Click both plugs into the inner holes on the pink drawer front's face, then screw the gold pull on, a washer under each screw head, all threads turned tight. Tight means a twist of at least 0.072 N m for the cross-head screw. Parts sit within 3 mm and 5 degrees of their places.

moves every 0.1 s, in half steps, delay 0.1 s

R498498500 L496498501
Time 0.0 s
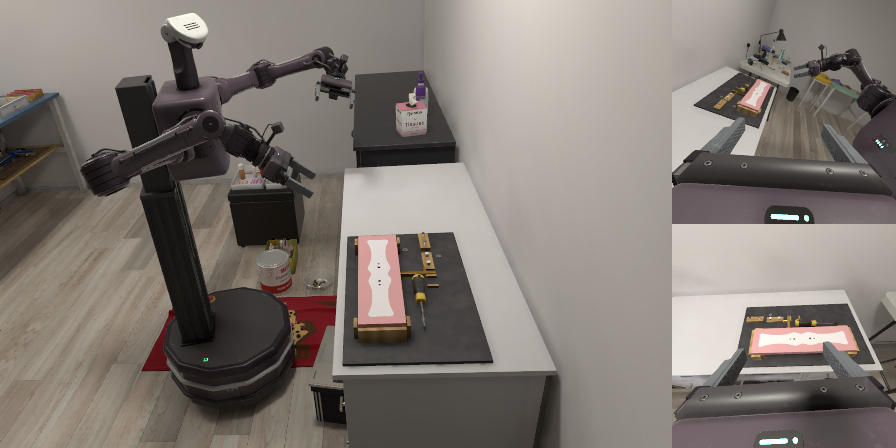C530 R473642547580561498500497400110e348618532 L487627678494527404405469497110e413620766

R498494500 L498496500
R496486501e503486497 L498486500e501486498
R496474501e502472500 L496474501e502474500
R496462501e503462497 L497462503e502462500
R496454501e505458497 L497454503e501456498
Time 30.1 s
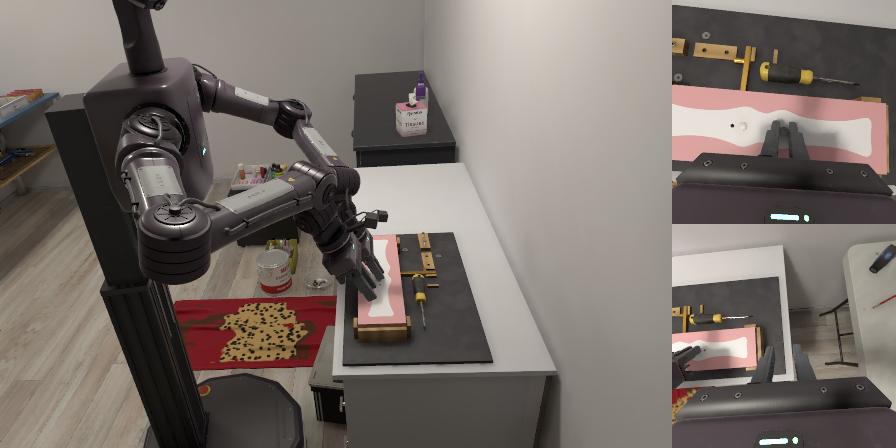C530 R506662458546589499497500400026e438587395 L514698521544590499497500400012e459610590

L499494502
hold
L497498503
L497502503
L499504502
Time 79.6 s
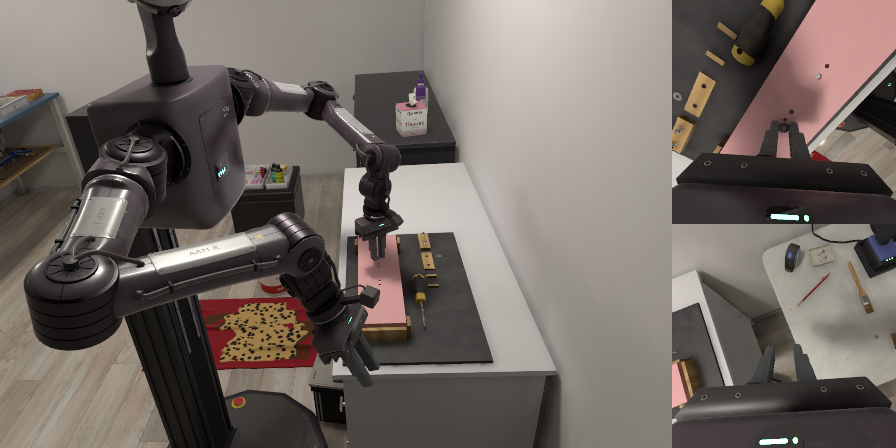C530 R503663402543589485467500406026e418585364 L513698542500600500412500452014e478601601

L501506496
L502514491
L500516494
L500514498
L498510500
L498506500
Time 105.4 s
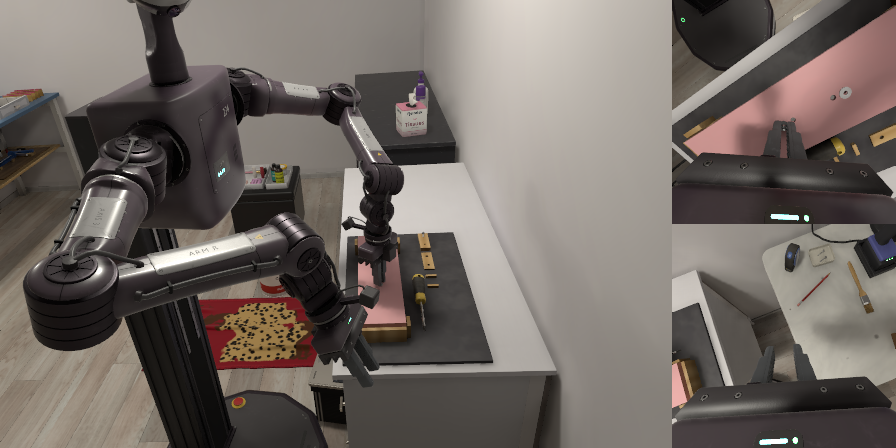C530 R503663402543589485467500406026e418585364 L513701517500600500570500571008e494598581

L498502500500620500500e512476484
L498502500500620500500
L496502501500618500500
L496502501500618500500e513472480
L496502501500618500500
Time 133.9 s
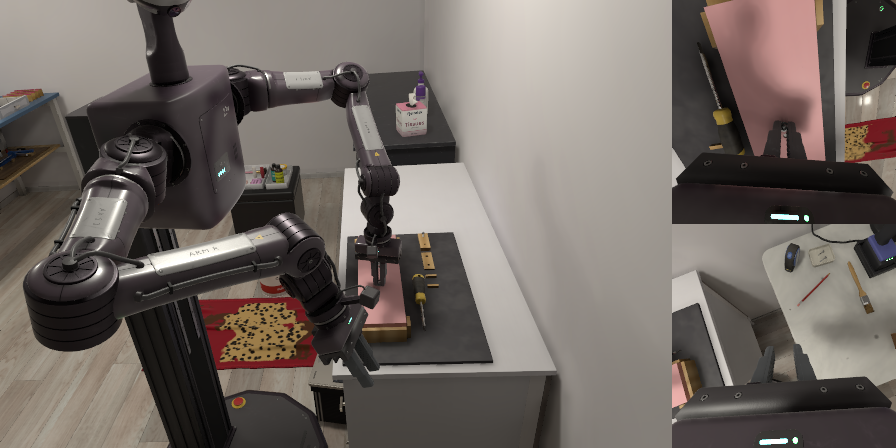C530 R503663402543589485467500406026e418585364 L513701517500600500408500540007e499585574

L499500502500612500500
L499500502500588500500e511460464
L499498502500544500500
hold
hold
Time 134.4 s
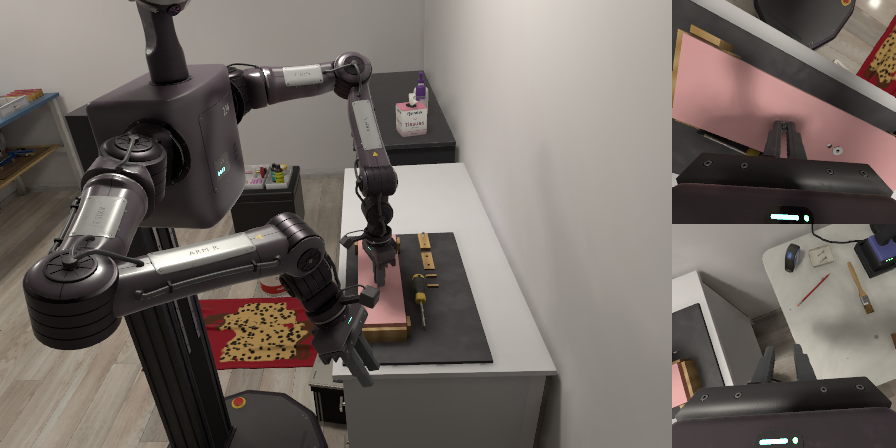C530 R503663402543589485467500406026e418584364 L513701517500600500469500595007e501578568

hold
L499498502500500500508
hold
hold
hold
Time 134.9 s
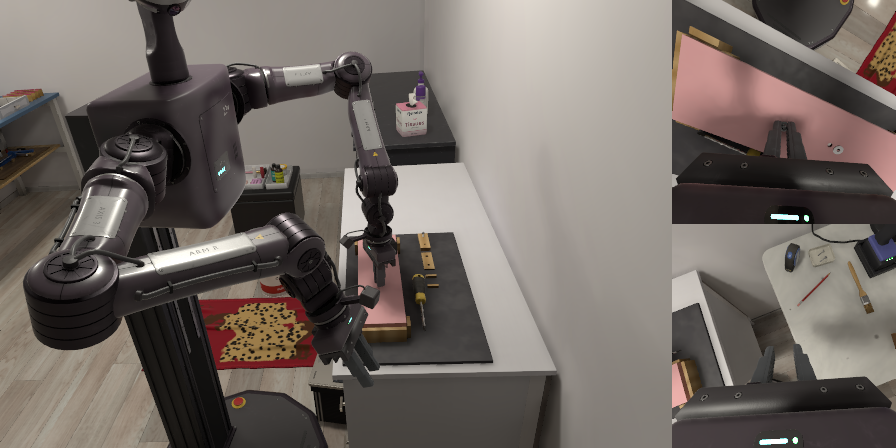C530 R503663402543589485467500406026e418584364 L513701517500600500469500595007e501578568

hold
hold
L499488502
L499462502
L502446510500492500505
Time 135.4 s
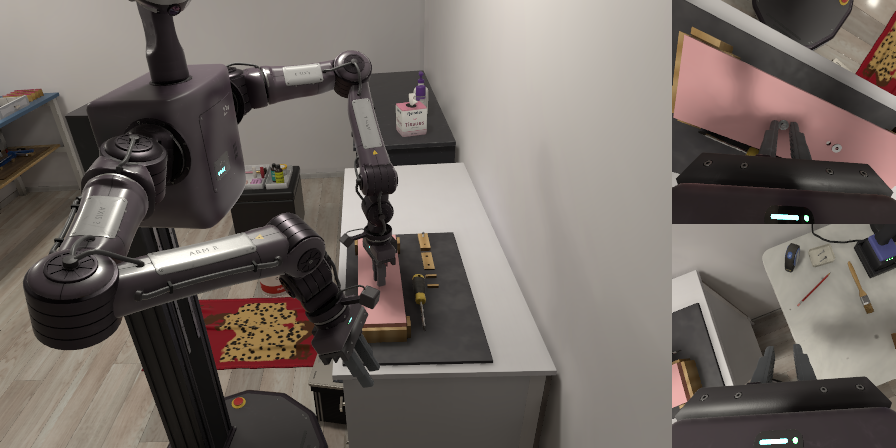C530 R503663402543589485467500406026e418584364 L513698517500600500469500595015e501575569

L510450524500474500500
L518464537500456500500
L525476549500442500500
L531482556500434500500
L531488558500432500500
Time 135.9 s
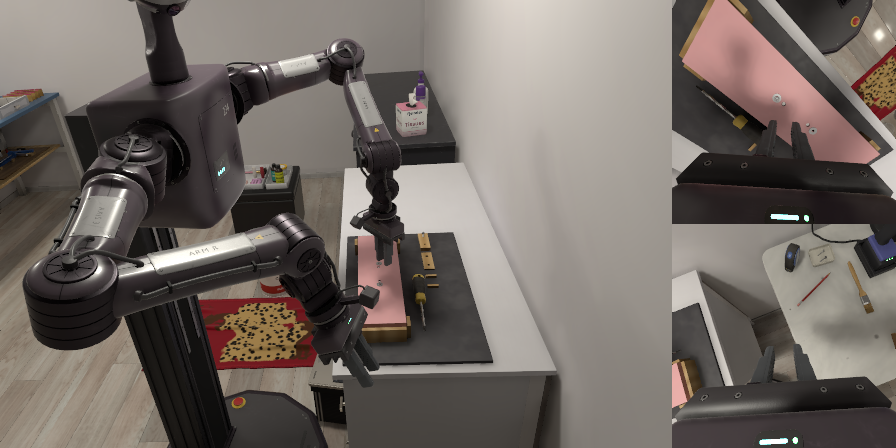C530 R503663402543589485467500406026e418584364 L518689526500600500437500577020e497571578

L529490557500432500500e475528554
L529494557500432500500e473538555
L530496558500432500500e477526539
L531496558500432500500
L531496556500432500500
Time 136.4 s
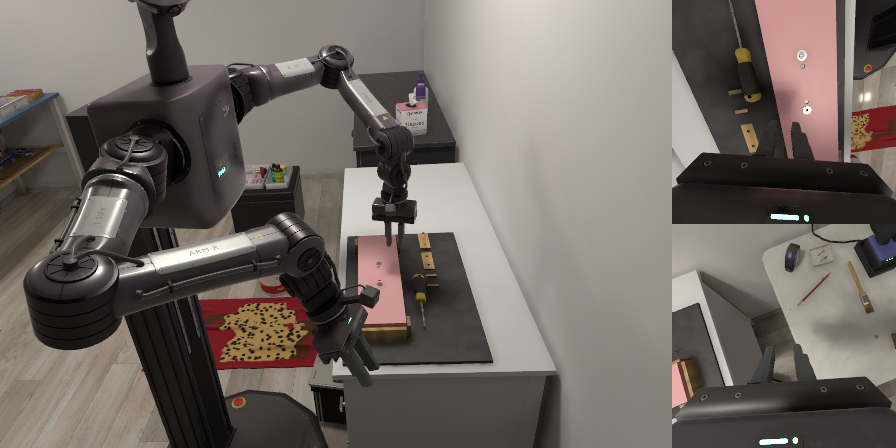C530 R503663402543589485467500406026e418585364 L526687542499600499403500523020e490577592

L529498557502434500500
L529500557502434500500
L530502554500432498500
L529504557500432498500
L529504557500432500500
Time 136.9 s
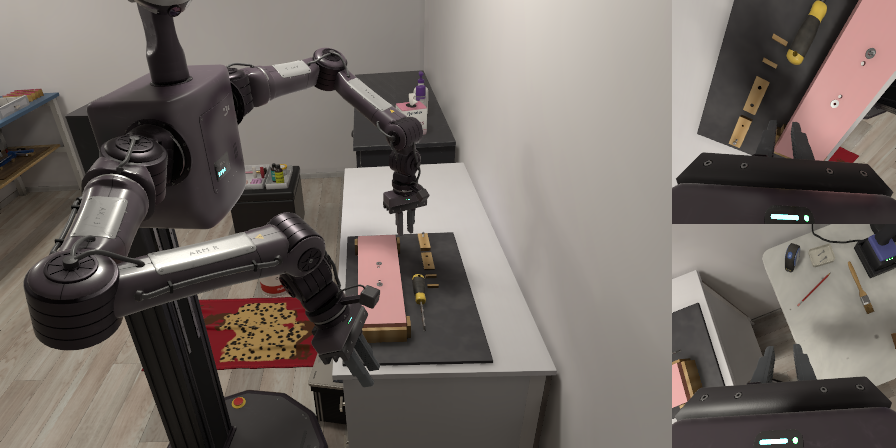C530 R503663402543589485467500406026e418585364 L535687557500600500409500459020e486580598

L531504556500434500500
L531506556500434500500
L531506556500432500500
L529510555502432500500
L529512555502432500500
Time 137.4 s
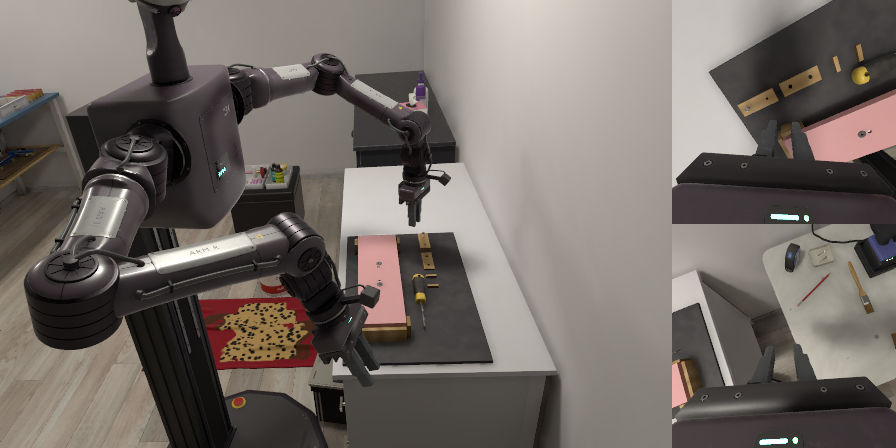C530 R503663402543589485467500406026e418585364 L543689573500600499452499413020e484583600

L529516557500432500500
L528520553500436498500
L525524547501442498500
L517532535502456500500
L508544516500478500500
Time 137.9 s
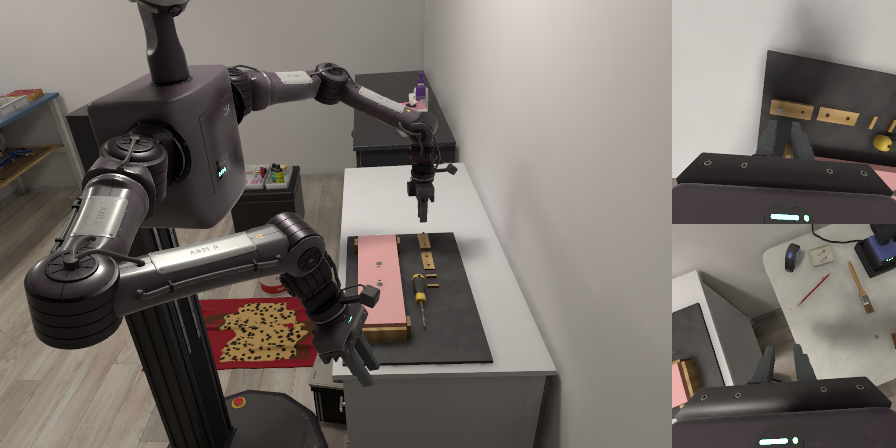C530 R503663402543589485467500406026e418585364 L551695587500600500509500400020e486589597

L501540504
L498520500
hold
hold
hold
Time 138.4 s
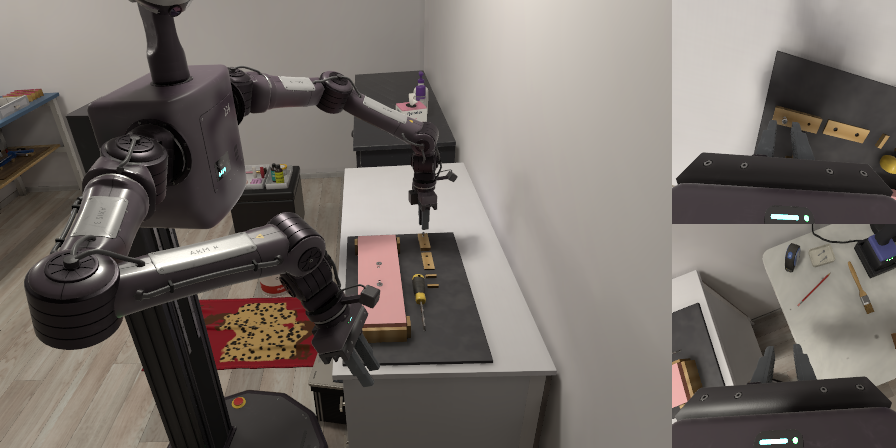C530 R503663402543589485467500406026e418585364 L552702588500600500515500401020e488594593

hold
L498498499
L497498497
hold
hold
hold
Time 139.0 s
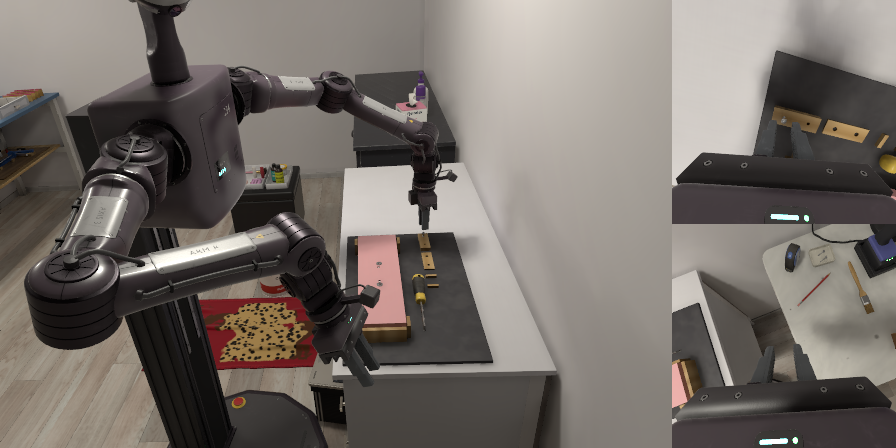C530 R503663402543589485467500406026e418585364 L552702588500600500514500401020e488594593

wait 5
L498512499
L498528499
L496528501
L496518501
L498508499
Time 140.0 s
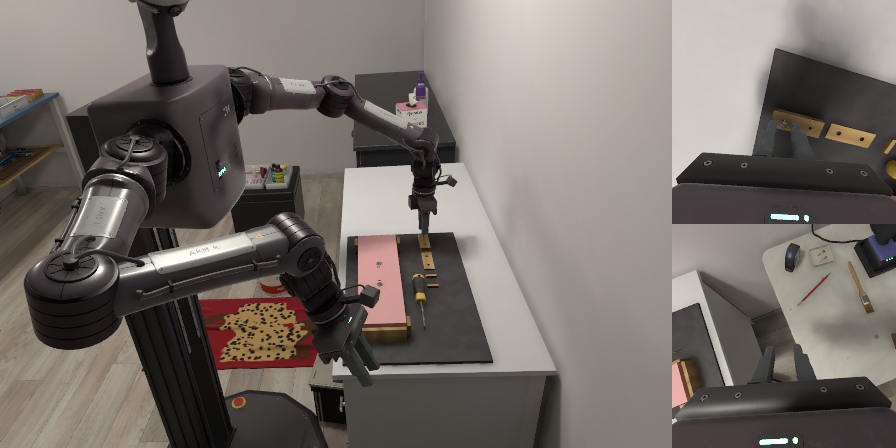C530 R503663402543589485467500406026e418585364 L552707588500600500514500401020e488596591

hold
hold
L498498500500500500486
hold
hold
